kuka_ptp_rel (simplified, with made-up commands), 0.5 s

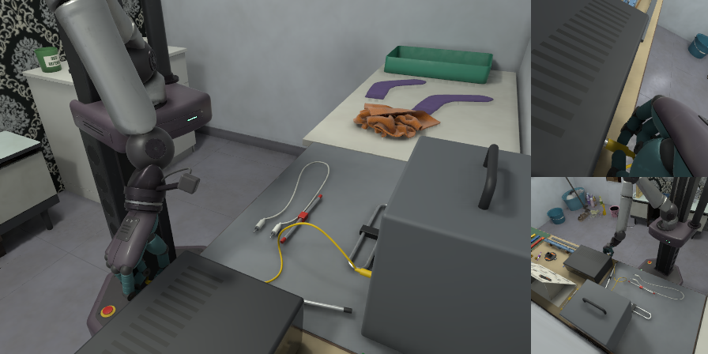R joints 47 44 24 118 70 -33 -25, 458 -237 39, 20 14 -97, 18 -98 -10, 0, tips 18 36 105, 19 56 107, 6 45 63, -10 43 57, -22 42 51. Torso joints 660. Base. Camera 899 -424 522, -59 62 -52, 73 69 -2

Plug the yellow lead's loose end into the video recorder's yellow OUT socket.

PTP_REL {A1 -1.37, A2 0.56, A3 0.08, A4 -1.55, A5 2.32, A6 -0.44, A7 -1.51}
SET_ring({ring_x 0.1, ring_y -0.1, ring_z -1.3})
SET_base({forward -0.2, left -0.1, turn_left -0.04})
